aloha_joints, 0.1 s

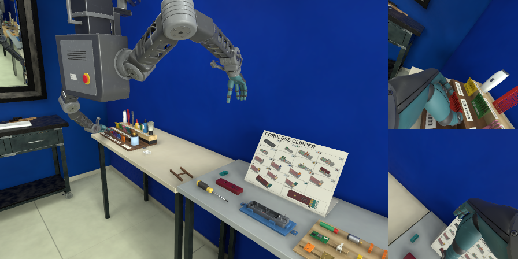R joints 38 126 -49 124 106 -34 8, 392 -509 1340, 0 0 -100, 100 0 0, 96, tips 15 -12 123, 21 106 124, 4 106 125, -13 107 122. L joints 1 37 -6 41 37 18 92, 490 654 923, 90 -22 -38, -20 -98 11, 28, tips 15 -18 124, 15 -76 126, 6 -45 62, -11 -43 56. Torso joints 617. Base. Camera -643 -1016 1534, 78 55 -30, 59 -81 3
[0.021, 0.646, -0.108, 0.721, 0.648, 0.314, 1.612, 0.29, 0.015, -0.018, 0.124, 0.015, -0.076, 0.126, 0.006, -0.045, 0.062, -0.011, -0.043, 0.056, 0.662, 2.201, -0.855, 2.161, 1.853, -0.599, 0.141, 1.00, 0.015, -0.012, 0.123, 0.021, 0.106, 0.124, 0.004, 0.106, 0.125, -0.013, 0.107, 0.122, 0.617, 0.000, 0.000, 0.000]

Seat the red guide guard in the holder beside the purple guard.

[0.044, 0.604, -0.070, 0.672, 0.629, 0.369, 1.530, 0.13, 0.015, -0.028, 0.123, 0.016, -0.066, 0.124, 0.006, -0.044, 0.063, -0.010, -0.043, 0.056, 0.662, 2.201, -0.855, 2.160, 1.853, -0.600, 0.140, 1.00, 0.015, -0.012, 0.123, 0.021, 0.106, 0.124, 0.004, 0.106, 0.125, -0.013, 0.107, 0.122, 0.617, 0.000, 0.000, 0.000]
